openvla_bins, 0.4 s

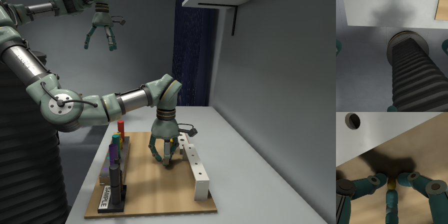R -13 157 683, -4 94 33, -77 18 -61, 19, tips 0 -17 146, 15 9 147, -15 8 146. L -303 -308 964, -4 94 33, 61 29 -74, 142, tips 0 82 147, 71 -41 147, -71 -41 147. Base. Camera 400, 4 -94 -33

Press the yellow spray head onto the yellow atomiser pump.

128 128 128 128 128 128 0 128 132 128 125 127 128 132 126 128 128 128 128 128 128 128 255 128 128 128 128 128 128 128 128 128 128 128 128
